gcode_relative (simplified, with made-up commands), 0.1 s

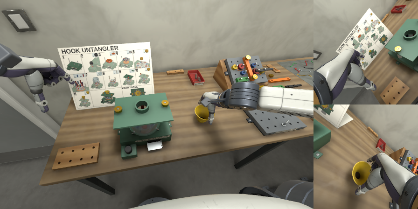R 442 -298 68, 0 0 -100, 100 -2 0, 71, tips 14 -12 123, 15 104 124, 6 43 74, -10 41 66, -22 39 60. L 447 219 268, 0 0 -100, -93 36 0, 71, tips 15 12 123, 15 -104 124, 6 -44 74, -10 -40 66, -22 -39 60. Base. Head -10 49. Camera 127 -14 525, 65 -12 -75, -18 -98 0

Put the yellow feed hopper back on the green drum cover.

T1 G91 G1 X-0.5 Y0.2 Z-2.1 A0.0 B0.0 C0.0 S62.7
T1 M100 (thumb) 1.0 9.2 0.8
T1 M100 (index) 0.1 -6.5 0.8
T2 G91 G1 X0.0 Y0.0 Z0.0 A0.0 B0.0 C0.0 S70.7
